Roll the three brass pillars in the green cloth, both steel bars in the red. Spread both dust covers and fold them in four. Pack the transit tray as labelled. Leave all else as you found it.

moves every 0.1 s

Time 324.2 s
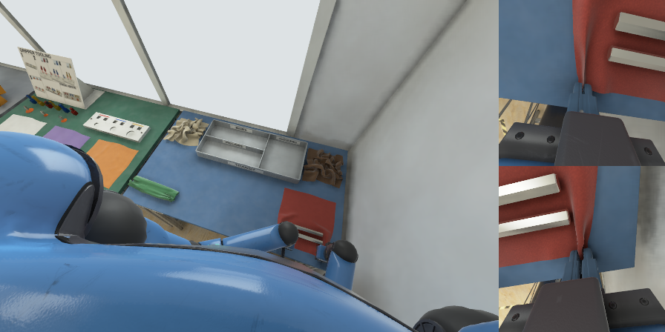C559 R578725268501600500595499469007e542647199 L534725282501600500595500469002e458653261

hold
hold
hold
R500501500499500501500 L500500500499500501500
R500500500 L500499501
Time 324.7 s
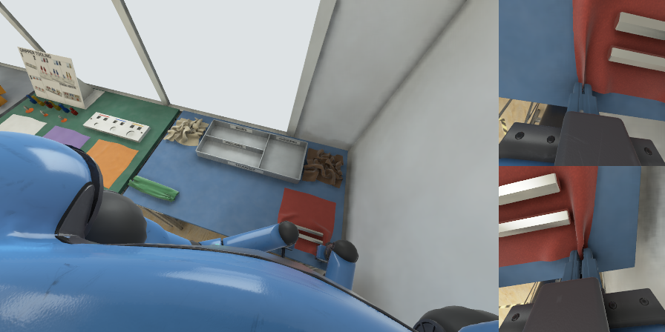C559 R578724268500600500595500469007e542647199 L534724282500600499595500469002e458653261

R500497501498499501500 L500496502498500501500
R501493502497499501500 L501492502497500501500
R501490503496500501500 L501489503497500501500
R501489503496500501500 L501489504496500501500
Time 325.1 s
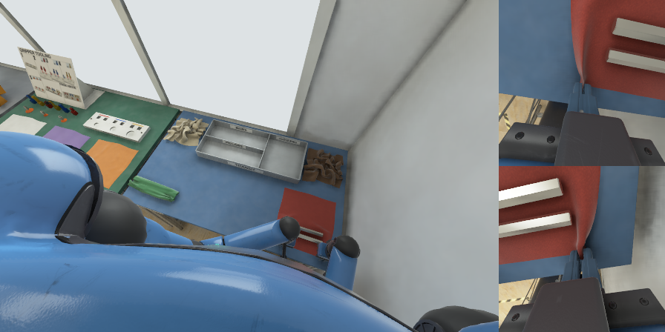C559 R578721268499600495595500469007e543648201 L534721283499600495595500469002e459653262

R502488505496500501500 L502489505495500501500
R502489506495500502500 L502489506496500501500
R502491507495500502500 L502490506496500502500
R502491507495500501500 L502491507495500502500
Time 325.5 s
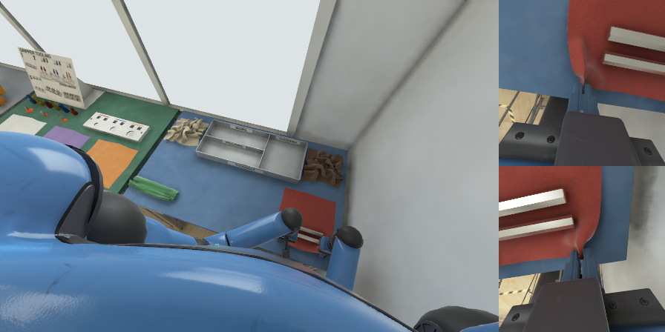C560 R579717271496599488595500469007e546650206 L535716286497599488595500469002e462653263

R503491508495500501500 L503492508495500502500
R503492508495500502500 L502492508496500502500
R502494508496500502500 L503493508496500502500
R502495509496500502500 L503495508496500502500
